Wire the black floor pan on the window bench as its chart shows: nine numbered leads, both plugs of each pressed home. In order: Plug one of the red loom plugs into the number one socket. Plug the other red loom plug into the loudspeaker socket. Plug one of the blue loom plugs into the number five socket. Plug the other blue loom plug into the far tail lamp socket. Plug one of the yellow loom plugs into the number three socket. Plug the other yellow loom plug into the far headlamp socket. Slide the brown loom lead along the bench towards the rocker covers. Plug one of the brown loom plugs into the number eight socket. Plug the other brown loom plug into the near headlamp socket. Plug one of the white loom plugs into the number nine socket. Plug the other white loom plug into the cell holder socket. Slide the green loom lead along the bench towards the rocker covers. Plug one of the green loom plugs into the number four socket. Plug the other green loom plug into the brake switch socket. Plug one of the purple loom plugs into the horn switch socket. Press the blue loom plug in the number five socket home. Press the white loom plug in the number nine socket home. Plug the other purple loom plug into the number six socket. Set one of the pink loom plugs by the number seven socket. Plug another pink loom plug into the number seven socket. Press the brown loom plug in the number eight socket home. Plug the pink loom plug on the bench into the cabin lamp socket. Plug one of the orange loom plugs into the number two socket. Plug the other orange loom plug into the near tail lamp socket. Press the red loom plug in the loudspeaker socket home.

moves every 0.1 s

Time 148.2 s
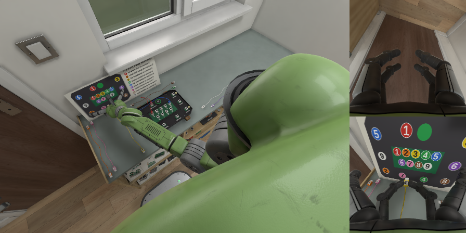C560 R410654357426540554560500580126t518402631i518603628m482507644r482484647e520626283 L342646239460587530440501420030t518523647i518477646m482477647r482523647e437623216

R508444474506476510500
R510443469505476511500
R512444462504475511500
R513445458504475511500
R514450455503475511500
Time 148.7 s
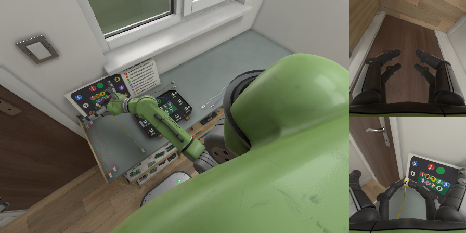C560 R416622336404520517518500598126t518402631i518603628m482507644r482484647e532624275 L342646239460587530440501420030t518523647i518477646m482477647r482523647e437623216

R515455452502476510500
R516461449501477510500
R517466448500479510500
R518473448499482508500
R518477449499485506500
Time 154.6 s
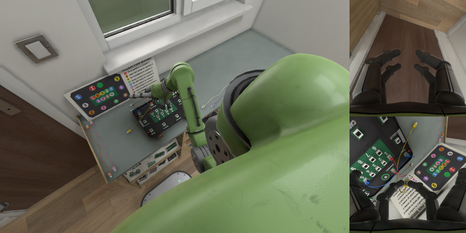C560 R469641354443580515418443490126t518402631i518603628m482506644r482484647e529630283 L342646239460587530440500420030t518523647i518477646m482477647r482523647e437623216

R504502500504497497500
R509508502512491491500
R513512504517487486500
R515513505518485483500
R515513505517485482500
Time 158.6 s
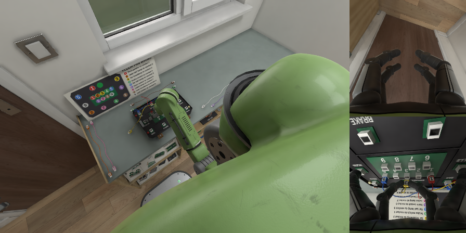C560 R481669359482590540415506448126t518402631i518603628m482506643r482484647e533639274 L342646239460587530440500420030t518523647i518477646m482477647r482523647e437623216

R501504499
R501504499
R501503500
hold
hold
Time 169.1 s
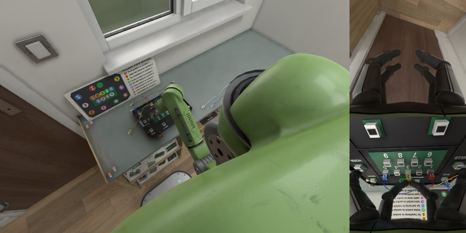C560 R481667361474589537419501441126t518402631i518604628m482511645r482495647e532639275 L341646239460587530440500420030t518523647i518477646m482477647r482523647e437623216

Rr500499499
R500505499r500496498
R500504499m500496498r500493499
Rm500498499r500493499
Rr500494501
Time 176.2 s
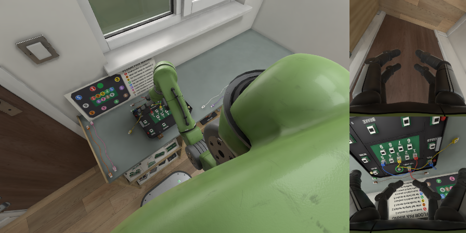C560 R475647356478595521411489455126t518401631i518604628m482518647r482482646e524629288 L342647239460587530440500420030t518523647i518477646m482477647r482523647e437623216

R478507485479516501500
R479506485478516501500t500498498
R479504486478516501500
R479502487478517501500
R479500487479517501500t500501500
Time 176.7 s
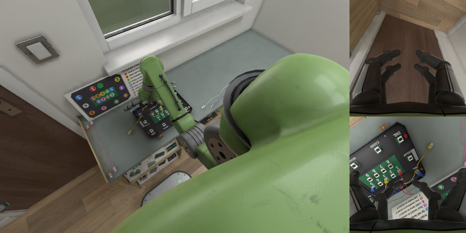C560 R464650348479597490403478490126t518399629i518604628m482518647r482482646e518616295 L342646239460587530440500420030t518523647i518477646m482477647r482523647e437623216

R480499487479517501500t500502501
R479498487478517501500
R480499488478516501500t500501501
R480502489478516502500t500501501
R480506489479517502500
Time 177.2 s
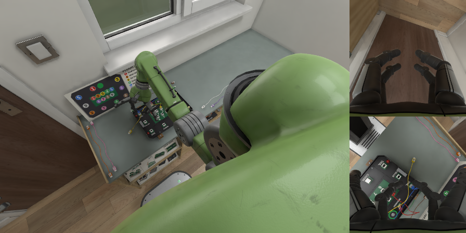C560 R453650340471587461406481527126t518401631i518604628m482518647r482482646e514607302 L342647239460587530440500420030t518523647i518477646m482477647r482523647e437623216

R481513489479517501500t500499500
R482521488479517501500t500499500
R483529489481515501500
R485534491483513501500t500498498
R489533493487510501500
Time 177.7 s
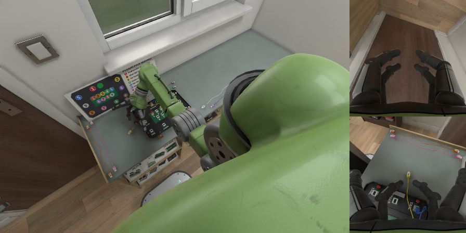C560 R442661334458569442417496556126t518400631i518604628m482518647r482482646e511611307 L342646239460587530440500420030t518523647i518477646m482477647r482523647e437623216

R493529495492508502500t500499499
R498521497497505501500t500501501
R500513499t500502501
R501505500t500501500
R501502499t500499499
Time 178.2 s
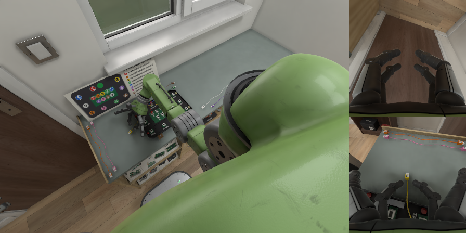C560 R440670333452564440422500562126t518401631i518604628m482518647r482482646e511616307 L342646239460587530440500420030t518523647i518477646m482477647r482523647e437623216

Rt500501500
hold
Rt500502501
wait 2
R499502497501500500500
R497504494502500499500
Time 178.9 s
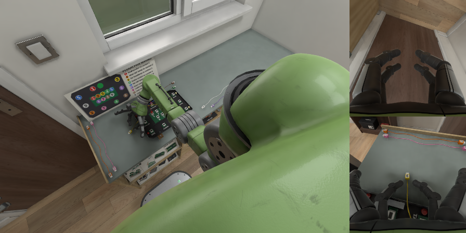C560 R440671332453565441422500562126t518402631i518604628m482518647r482482646e511616306 L342646239460587530440500420030t518523647i518477646m482477647r482523647e437623216

R494508491503501497500
R493510489505502496500
R494511490
R496509493502501499500
R498506497
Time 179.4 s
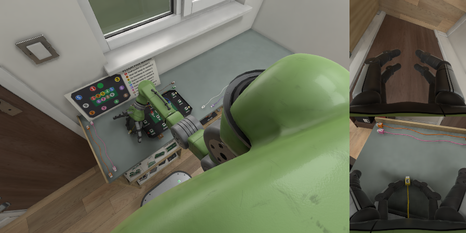C560 R437676328455570445423500564126t518402631i518604628m482518647r482482646e511618303 L342647239460587530440501420030t518523647i518477646m482477647r482523647e437623216

R500504498
R501502499
Rr500500501
Rm500501501r500501501
R501502499500500499500r500501502
Rm500502501
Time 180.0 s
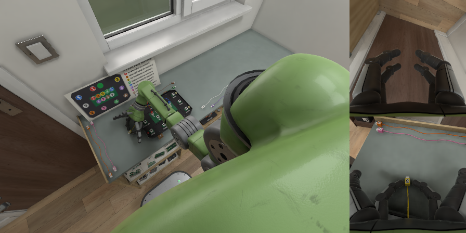C560 R436677329455571446423500564126t518402631i518604628m482518647r482482647e511619303 L342647239460587530440501420030t518523647i518477646m482477647r482523647e437623216

R501502499m500502501
Rm500492501r500508501
Rm500485496r500516495
Rm500486495
hold
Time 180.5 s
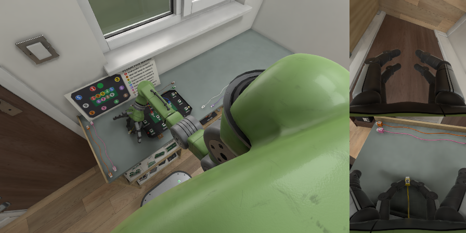C560 R436677328455571446423500564126t518402631i518604628m482511646r482488647e511619303 L341647239460587530440501420030t518523647i518477646m482477647r482523647e437623216

Rr500509496
Rm500492497 L501499500
hold
Rr500508497
hold
Rr499508497
Rr499507497
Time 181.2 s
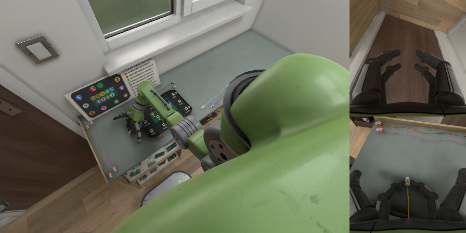C560 R436677328455571446423500564126t518402631i518604628m482511646r482487646e511619303 L342646239460587530440500420030t518523647i518477646m482477647r482523647e437623216

Rr499507498
Rr499507498
Rm500493497r499507498
R501498500r499507498
R502493500r499506498
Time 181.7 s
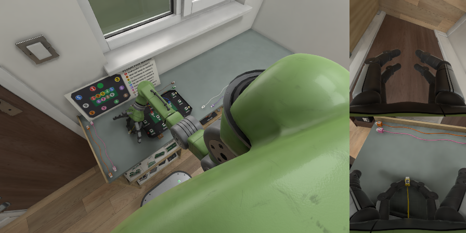C560 R436677328455571446423500564126t518402631i518604628m482511646r482487646e511619302 L342646239460587530440500420030t518523647i518477646m482477647r482523647e437623216

R502483502501499501500m500492497r499508497
R503473505503498502500r499509497
R504460510505497503500r498509497
R507451514507496503500r498510497
R508444519510494504500r498510497
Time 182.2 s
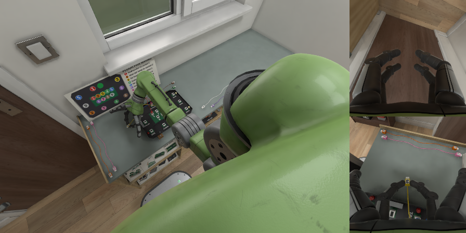C560 R438661332454573449421493561126t518402631i518604628m482511646r482487646e512613302 L342646239460587530440500420030t518523647i518477646m482477647r482523647e437623216

R509440523512493505500r498510497
R511440526513492506500
R513443528515491506500
R516450530517489505500e499481514
R519457533519488505500e499485515
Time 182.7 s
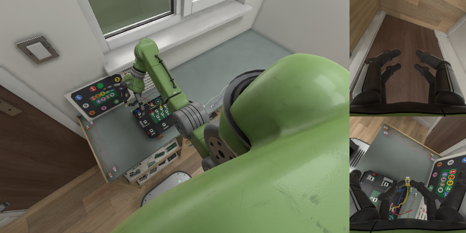C560 R444632346453580462415471544126t518402631i518604628m482511646r482488647e513601307 L342646239460587530440500420030t518523647i518477646m482477647r482523647e437623216

R523469535522487504500e502489513
R526479535523486503500e504494509
R529489533524485502500
R531495533524485501500
R533501531524485499500
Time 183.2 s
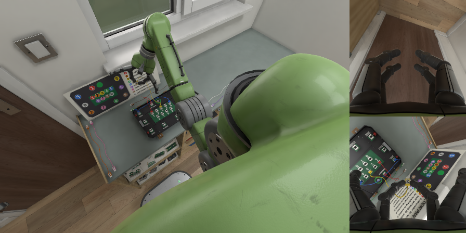C560 R457621365455588485411455506126t518402631i518604628m482511646r482488647e515598311 L342645239460587530440501420030t518523647i518477646m482477647r482523647e437622216

R536504528524485497500e510512498
R538509525524485496500
R540513523523485494500
R542521521522485492500
R544529518521486491500
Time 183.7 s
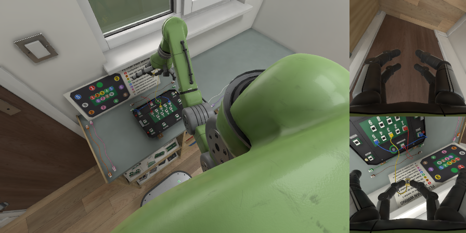C560 R476627379463592511412468465126t518402631i518604628m482511646r482488647e521609310 L342645239460587530440501420030t518523647i518477646m482477647r482523647e437622216

R543539515520487490500
R541544512518488490500
R536543508515490490500
R529538505512492492500
R519527503508495495500
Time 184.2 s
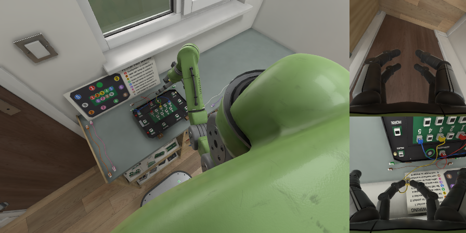C560 R497649386473591532419497441126t518402631i518604628m482511646r482488647e527630300 L342645239460587530440500420030t518523647i518477646m482477647r482523647e437622216

R511517502504498497500
R505507501502500498500
R501503499501500499500
R500500499
hold
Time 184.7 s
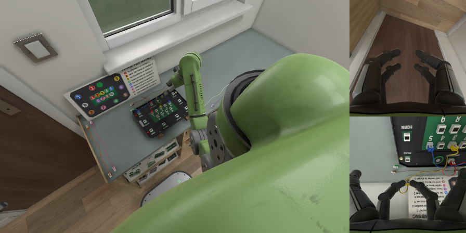C560 R499652387475591534420500440126t518402631i518604628m482511646r482488647e528631298 L342645239460587530440500420030t518523647i518477646m482477647r482523647e437622216

hold
R500503499499501501500
R500507499499503502500
R500513499498505503500
R500518499498505503500
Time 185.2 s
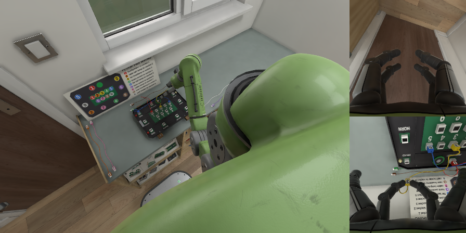C560 R499656387474591533417497444126t518402631i518604628m482511646r482488647e528632298 L342645239460587530440500420030t518523647i518477646m482477647r482523647e437622216

R501521499498504502500
R501522499
R501521499500501501500
R500518499
R500512499
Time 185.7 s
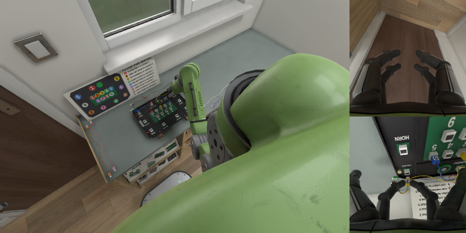C560 R499667387473591533416494446126t518402631i518604628m482511646r482488647e528634295 L342645239460587530440500420030t518523647i518477646m482477647r482523647e437622216

R500507499
R501503499
hold
hold
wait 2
R501500500501497498500
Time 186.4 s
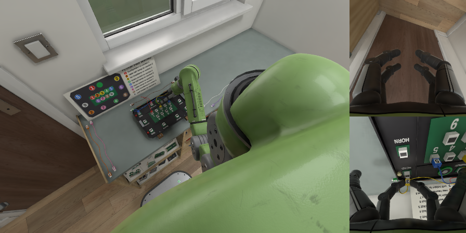C560 R499668387473591533416495446126t518402631i518604628m482511646r482488647e529635294 L342645239460587530440500420030t518523647i518477646m482477647r482523647e437622216

R502500500502494497500
R501502500502495497500
R501504500
R500505499
R501505499
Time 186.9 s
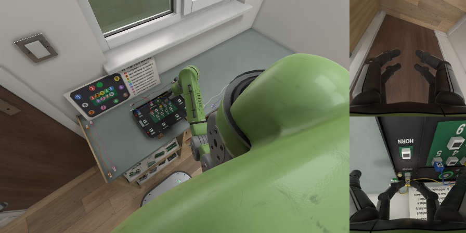C560 R499669387474591533419499442126t518402631i518604628m482511646r482488647e529635294 L342645239460587530440500420030t518523647i518477646m482477647r482523647e437622216

hold
hold
hold
Rm500506500r500494500
Rm500509500r500491500
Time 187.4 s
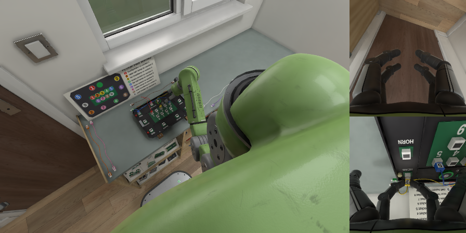C560 R499670387474591534419499442126t518402631i518604628m482512645r482486647e529636294 L342645239460587530440500420030t518523647i518477646m482477647r482523647e437622216

Rr500491499
Rm500505500r500495500
Rm500499501r500501500
Rm500496501r500504500
hold
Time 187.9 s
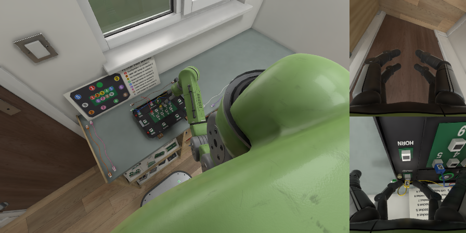C560 R499670387475591533419499442126t518402631i518604628m482517646r482481646e529636293 L342645239460587530440500420030t518523647i518477646m482477647r482523647e437622216

Rr500503500
hold
hold
R500497500
R500495500
R500493501500499500500
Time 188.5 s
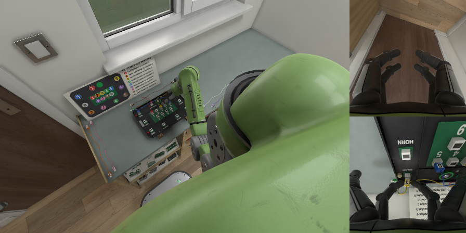C560 R499669387475591533419499442126t518402631i518604628m482515646r482484646e528635294 L342645239460587530440500420030t518523647i518477646m482477647r482523647e437622216

R500492501
R500492501501499500500
R500493500
hold
hold
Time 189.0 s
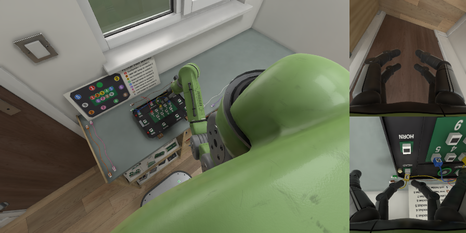C560 R499666387474591534420499441126t518402631i518604628m482515646r482484646e528635295 L342645239460587530440500420030t518523647i518477646m482477647r482523647e437622216

hold
Rm500491499r500510499
hold
hold
hold
Rm500497499r500506499
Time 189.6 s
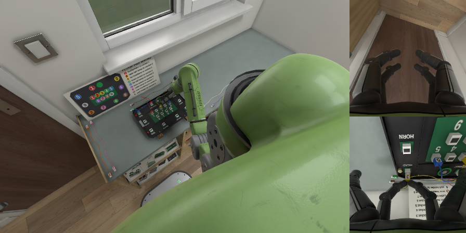C560 R499666387474591534420499441126t518402631i518604628m482507646r482492646e528635295 L342645239460587530440500420030t518523647i518477646m482477647r482523647e437622216

Rm500496499r500507498
Rm500495499r500509497
Rm500493498r500510496
Rm500491497r500511495
Rm500489495r500511494
